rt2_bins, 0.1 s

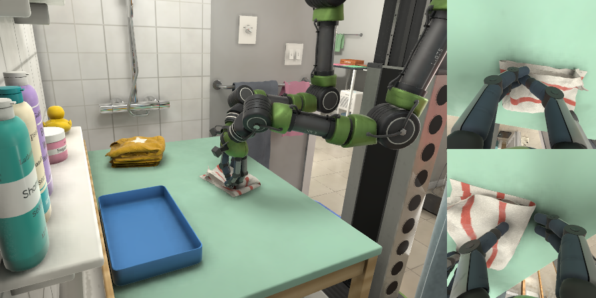R 439 -174 819, 0 6 -100, -78 -63 -4, 42, tips 0 -30 146, 12 29 147, -12 29 147. L 507 -45 835, 2 -5 -100, 31 -95 5, 0, tips 0 1 145, 12 4 145, -12 -6 147. Base. Camera 890 697 1238, -41 -85 -34, -91 42 3

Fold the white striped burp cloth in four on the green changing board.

0 128 128 128 128 128 128 170 128 128 128 128 128 128 128 128 128 128 130 128 128 128 128 255 128 128 128 128 128 128 128 128 128 128 128 128
